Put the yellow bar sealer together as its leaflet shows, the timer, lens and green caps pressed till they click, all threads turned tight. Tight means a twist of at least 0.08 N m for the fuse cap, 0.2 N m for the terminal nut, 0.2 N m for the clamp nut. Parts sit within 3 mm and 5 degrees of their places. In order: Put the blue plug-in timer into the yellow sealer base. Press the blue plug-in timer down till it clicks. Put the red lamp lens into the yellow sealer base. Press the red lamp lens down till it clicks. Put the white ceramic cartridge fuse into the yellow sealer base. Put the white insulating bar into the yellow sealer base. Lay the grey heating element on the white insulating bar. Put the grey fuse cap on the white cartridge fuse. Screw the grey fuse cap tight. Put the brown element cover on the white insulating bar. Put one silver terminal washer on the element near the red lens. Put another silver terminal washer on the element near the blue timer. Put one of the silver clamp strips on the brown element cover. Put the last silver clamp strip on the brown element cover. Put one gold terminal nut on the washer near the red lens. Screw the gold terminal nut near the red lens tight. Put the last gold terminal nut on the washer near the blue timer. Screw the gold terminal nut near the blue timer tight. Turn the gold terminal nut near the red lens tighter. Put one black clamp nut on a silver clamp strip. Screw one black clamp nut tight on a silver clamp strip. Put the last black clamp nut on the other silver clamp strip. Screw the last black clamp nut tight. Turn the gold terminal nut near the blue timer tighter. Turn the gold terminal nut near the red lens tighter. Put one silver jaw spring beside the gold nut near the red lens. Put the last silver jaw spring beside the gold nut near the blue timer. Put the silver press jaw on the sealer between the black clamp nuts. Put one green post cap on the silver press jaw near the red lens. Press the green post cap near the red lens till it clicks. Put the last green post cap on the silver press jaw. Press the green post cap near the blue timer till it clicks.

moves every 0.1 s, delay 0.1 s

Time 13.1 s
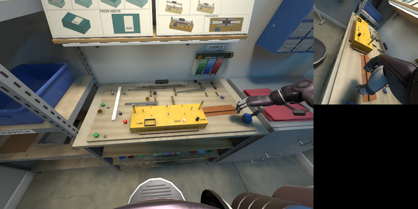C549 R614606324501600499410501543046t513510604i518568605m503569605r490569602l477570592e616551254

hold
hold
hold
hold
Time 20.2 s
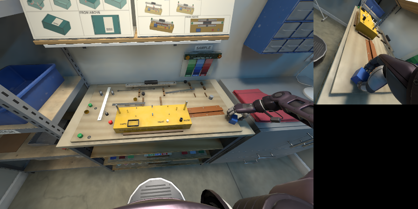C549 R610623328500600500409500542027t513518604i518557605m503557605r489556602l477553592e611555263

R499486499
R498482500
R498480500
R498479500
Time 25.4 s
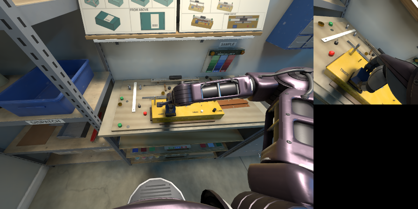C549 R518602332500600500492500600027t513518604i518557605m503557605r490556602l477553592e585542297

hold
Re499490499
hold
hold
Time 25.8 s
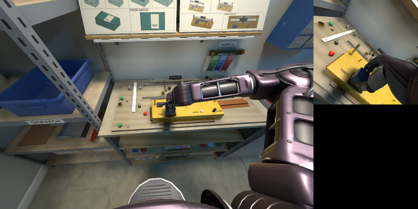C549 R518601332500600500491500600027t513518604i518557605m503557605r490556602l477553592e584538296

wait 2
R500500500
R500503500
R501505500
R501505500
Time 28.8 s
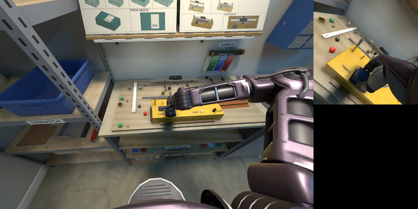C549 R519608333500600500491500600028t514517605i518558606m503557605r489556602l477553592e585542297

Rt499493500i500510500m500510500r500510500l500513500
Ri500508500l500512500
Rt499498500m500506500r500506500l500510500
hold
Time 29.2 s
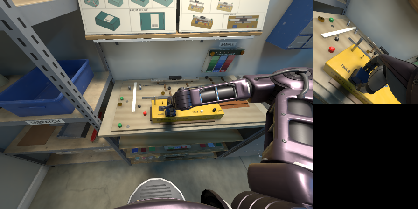C549 R519608333500600500491500600043t513511605i518566606m503566605r489566602l477566592e585542297

R499499499
R499497499
R499494499
R499491499
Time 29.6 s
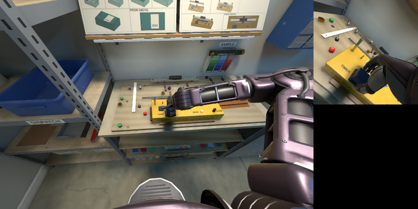C549 R519607332500600500491500600043t513512604i518567606m503567605r489567602l477569592e585541297

R499489499
R499487499
R499487499
hold
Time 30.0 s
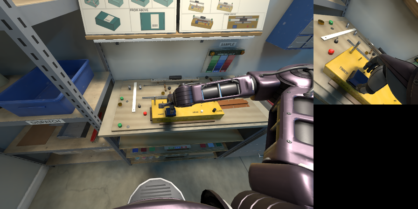C549 R519602332500600500491500600043t513512604i518567606m503567605r489567602l477569592e585539296

hold
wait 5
Rt500506500i500495500m500495500r500495500l500497499
hold
Ri500495500m500495500r500495500l500497500
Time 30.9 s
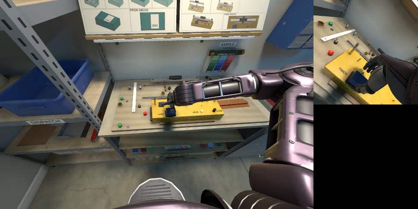C549 R519602332500600500491500600038t513514605i518565606m503565605r489565602l477567592e586539296

Rt500505500i500494500m500495500r500495500l500495500
Rt500504500i500494500m500495500r500495500l500494500
Rt500504500i500494500m500495500r500495500
Rt500504500i500494500m500495500r500495500l500495500
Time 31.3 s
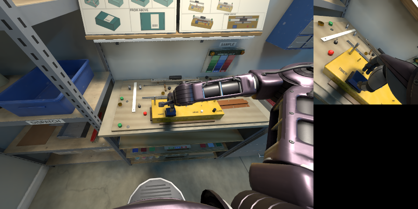C549 R519602332500600500491500600026t513520605i518558606m503558605r489559602l477561592e586539296

Rt500504500i500494500m500495500r500495500l500495500
Rt500504500i500494500m500495500r500495500l500495500
Rt500504500i500494500m500495500r500495500l500495500
Rt500505500i500494500m500495500r500495500l500495500
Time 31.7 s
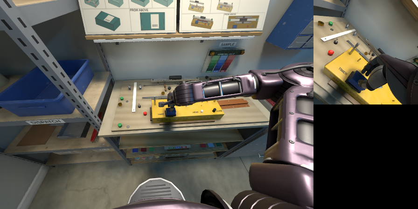C549 R519602332500600500491500600015t513524605i518551606m503553605r489553602l477555592e586539296

Rt500505500i500493500m500495500r500495500l500495500
Rt500505500i500493500m500495500r500495500l500495500
Rt500505500m500495500r500495500l500495500
Rt500505500m500494500r500495500l500495500
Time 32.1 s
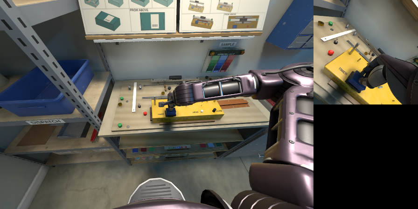C549 R519602332500600500491500600003t513530605i518544606m503547606r489547602l477549592e586539296

Rt500505500l500495500
R500500499m500499499
R501502499t500507498i499498499m500498499
R502504498t500505498i499499499
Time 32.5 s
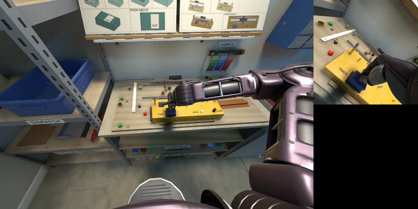C549 R519602332500600500491500600000t513533605i518541605m503542605r489543602l477544592e586539296

R501505498t500505498
R500504499i500499500
R499503499t501506499i500499500
R499502500
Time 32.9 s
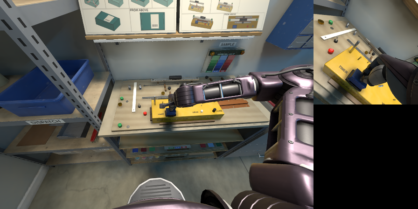C549 R520604332500600500491500600000t512533605i517541605m503541605r489543602l477544592e586540295

R499504500t502510496i500496498m500498499
R499505500t502509497
R499506500t502509496
R499507501t502512496i499494498m501498499
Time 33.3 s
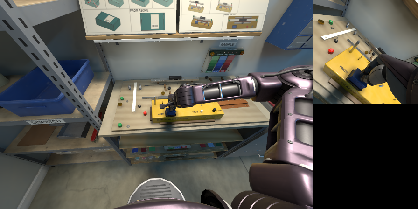C549 R520604332500600500491500600000t512535604i518542605m503541605r489543602l477544592e586540296

R499508501
R499509501
R500510502
R500511502t502509497
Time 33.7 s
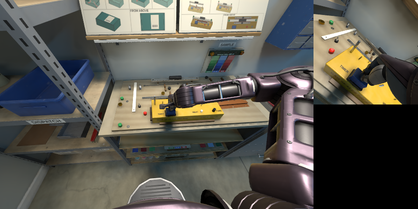C549 R520604333500600500490500600000t511536604i517541605m504541605r489543602l477544592e586541297

R500512502
R499501503
hold
hold
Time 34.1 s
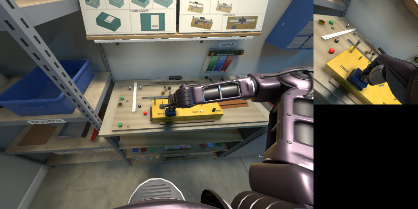C549 R520604333500600500491500600000t511536604i517541605m504541605r489543602l477544592e586541296

Ri500495498
Rt502509497
hold
Rt502507498i499497499m500499500
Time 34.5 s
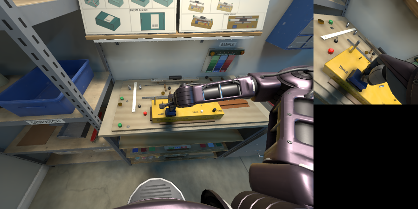C549 R520604333500600500491500600000t511535604i518541605m504541605r489543602l477544592e586541296

R499502499t502506498i499498499
Rt502502499i499500500m499500500
R499501499t502505498i500498499m500499499
R500496499t502509497i500495499m500498499
R500489499t503512496i499494498m501497499
R499488499
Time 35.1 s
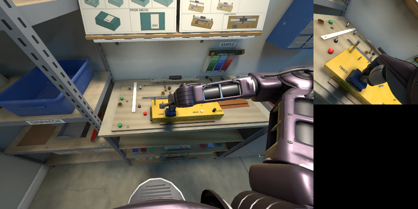C549 R520602332500600500491500600000t512536604i518541605m503541605r489543602l477544592e587540295

hold
R499498499t502509497
Rt502509497i500494498
Rt502509497
Rt502508497m500498499
Rt502505498i500496499m500499499
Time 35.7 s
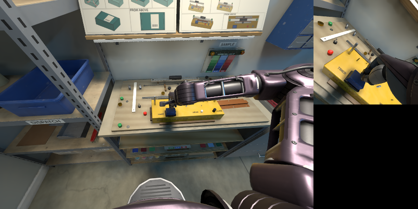C549 R520601332500600500491500600000t512536604i518542605m504541605r489543602l477544592e587539295

Rt501502499i500498499
Rt501501499i500499499m500500499
Rt500499500i500504501m500499499r500499500
Rt500487502i500518504m500493490r501494495l501498499
Rt499472502i499535503m501489474r503486480l506490491
Rt500465501i497539500m500494464r503488463l509486474
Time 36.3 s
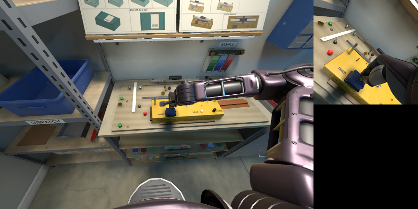C549 R520601332500600500491500600002t512528605i518549607m505537600r490539600l477542591e587539295

Rt501467497i497530497m500501470r501497461l506491465
Rt502478496i496520495m501504484r499504476l500499471
Rt501488497i497510497r499504491l499503483
Rm501502497l499502493
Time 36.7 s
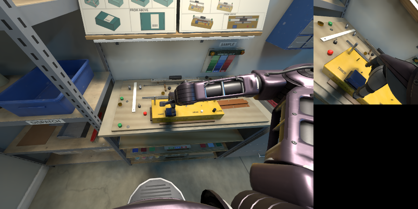C549 R520601332500600500491500600055t513493604i514585605m504535565r492532558l483531555e587539295

Rr500500499
Rl500500498
Rr500501499
hold
R496498500500499500500t500513501i500493501r500501498
R488493502500496500500t500517501i500488501r500501499
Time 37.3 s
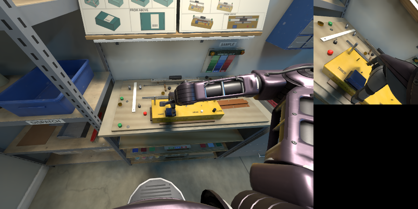C549 R520601332500600500491500600061t512490603i513588604m505536562r492533557l482533551e587539295

R478487505500492500500i500488501
R465480508500487499500t500513500i500488500
R456479511500484499500t500507500i500487500e472483514
R449487513500482500500t500507500i500488500
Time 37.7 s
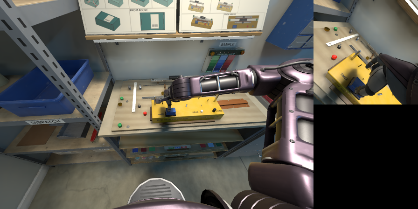C549 R510595335501600500478500598034t512508604i513573605m505536562r492534556l482533550e578535299

R449499513500481501500t500505500i500495500
R450514513500481501500t500503500i500497500
R456526511501483500500t500502500
R466537508501487500500i500496500e471524514
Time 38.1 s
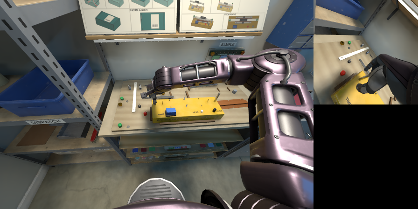C549 R491596340500600499454501589024t512514604i513564605m505536562r492534556l482533550e565537307

R478541505501492500500i500499500e481524509
R489538502500496501500t500503500i500496500l500500499
R496529499t500501500i500501500
R500515499
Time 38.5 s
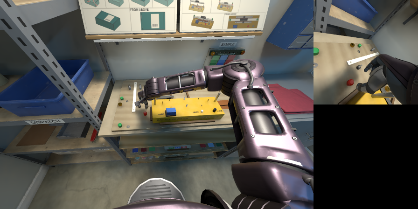C549 R483610343500600499445501584021t512515604i513561605m505536562r492534556l482533550e559546309

R500506499501500500500
hold
hold
hold
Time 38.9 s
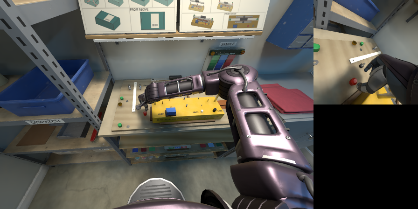C549 R484613343500600500445500584022t512515604i513563605m505536562r492534556l482533550e559547309

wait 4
R500507498
R500515498
R500521498
R499523499
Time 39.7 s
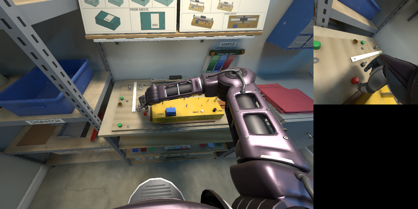C549 R484618342500600500445500584022t512515604i513563605m505536562r492534556l482533550e559551310

R499520499
R500515499
R500509498
R499506498e499502500
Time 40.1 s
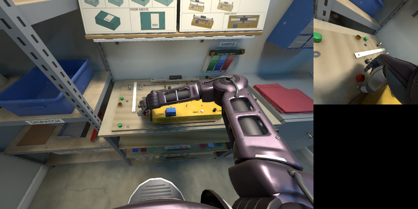C549 R484625342500600500445500584022t512515604i513563605m505536562r492534556l482533550e559555309

R499503499e499499500
hold
hold
hold
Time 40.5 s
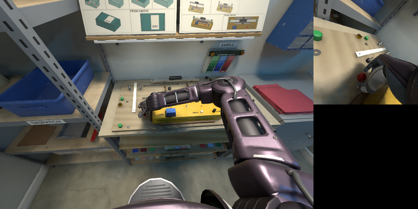C549 R484627342500600500445500584022t512515604i513563605m505536562r492534556l482533550e558556310

hold
Rt500505500i500495500
R498499499
Ri500495500
Rt500504500i500495500
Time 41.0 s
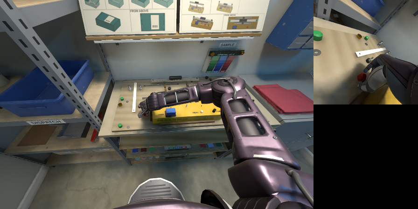C549 R484627342500600500445500584016t513520604i513559605m505536562r492534556l482533550e558556310

Rt500503500i500495500
R499500499t500504500i500495500
Rt500504500i500495500
Rt500504500i500494500
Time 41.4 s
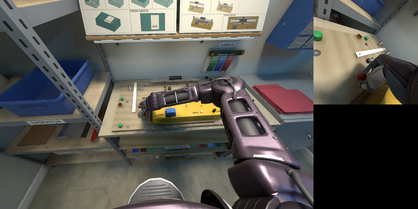C549 R484627342500600500445500584010t513523604i513554606m505536562r492534556l482533550e558556310

Rt500502500i500496499
Rt500507498i501492497m500500498r500500498l500500499
Rt501510497i502490496m500500497l501500498
Rr500500497
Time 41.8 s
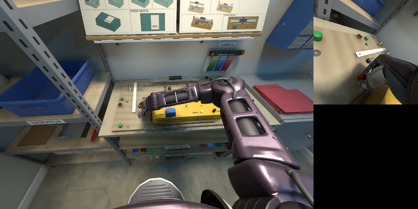C549 R484627342500600500445500584009t512523605i513552605m505537561r492534554l482533549e558556310

Rt501512497i501490497m500500497l501500498
R499498499i501490497m500500497r500500498l500500498
R499495499r500500498l500500498
R499490499i502489497m500500497r500500498l500500498
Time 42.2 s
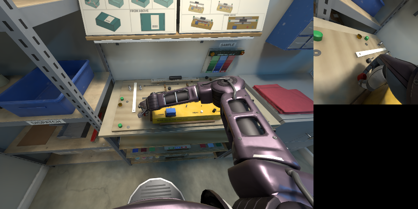C549 R484626342500600500445500584009t512524604i513552605m505537558r492534552l483533546e558556310

R499486499
R499477499m500500497r500500498l500501498
R499466499
R501456499e504469498
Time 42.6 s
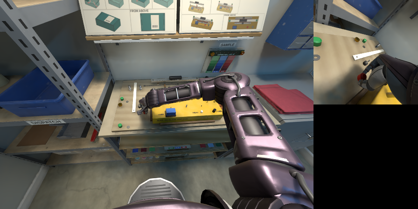C549 R484618342500600500445500584009t512524604i513552605m506537555r492534550l482533544e559551309

R504451499m500501498r500501498l500501499e508464495
R514451498500501499500
R527457497499502500500
R541467496499504500500
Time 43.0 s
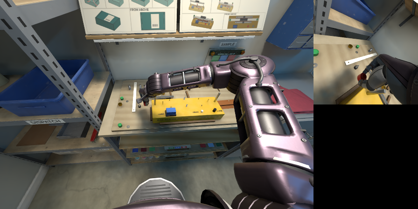C549 R489598342500600500447500585009t512524604i513552605m506538553r492534548l482534543e566537306

R549480495500505500500t502511497r499501499l500501499
R554491495500505499500e544494476
R555500495500505499500e545500473
R555505495500505500500e545505470
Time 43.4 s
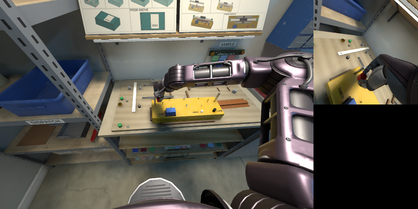C549 R509594340500600500452500588009t513524604i513552605m506538553r491535547l482535542e583535297

R556507495500505500500e544509467
R557508495499505499500
R556508495499506499500
R555507495500506499500
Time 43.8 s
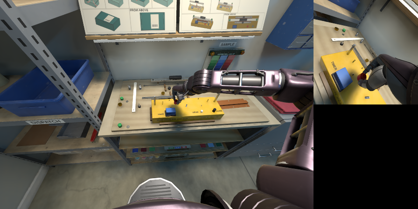C549 R532597338500600500459501591009t513524604i513552605m506538553r491535547l482535542e598539283

R556507495500506500500
R555508495500505500500
R554509495500505500500
R546512496500504499500
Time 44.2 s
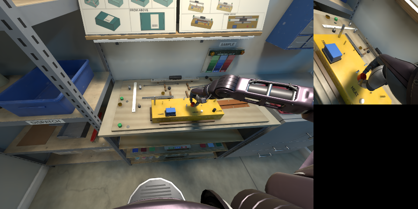C549 R554600336500600500465500594009t513524604i513552605m506538553r491535547l482535542e609545268

R533516497500503499500
R518514498500502499500
R507508499
hold
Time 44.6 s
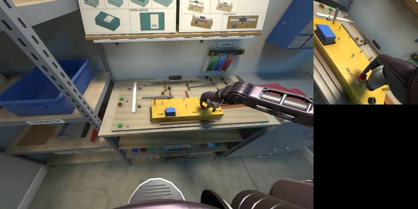C549 R563605335500600500468500595009t513524604i513552605m506538553r491535547l482535542e612548262

hold
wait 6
R499501500
R499503499
R499504499
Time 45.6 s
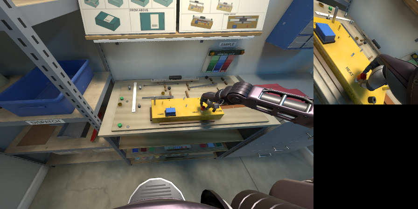C549 R563605335501600500468500595009t513524604i513552605m506538553r491535547l482535542e612548262

R498505498e499498501
R498505498500500501500
R499504499
R500503499
